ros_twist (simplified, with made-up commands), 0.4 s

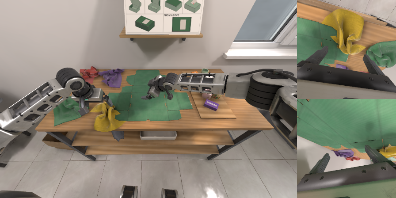R 591 45 105, 49 54 -69, -87 35 -34, 110. L 440 280 125, 30 3 -95, -8 100 0, 110. Base. Head 4 47. Camera 120 6 528, 68 5 -73, 7 -100 0

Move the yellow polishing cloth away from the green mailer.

right_twist: {linear: {x: -0.073, y: -0.101, z: -0.096}, angular: {x: -0.13, y: 0.81, z: -0.64}}
right_gripper: {position: 0.110}
left_twist: {linear: {x: 0.000, y: 0.000, z: 0.000}, angular: {x: 0.00, y: 0.00, z: 0.00}}
left_gripper: {position: 0.110}
cmd_vel: {linear: {x: 0.000, y: 0.000}, angular: {z: 0.000}}
head: {pan: 0.00, tilt: 0.00}
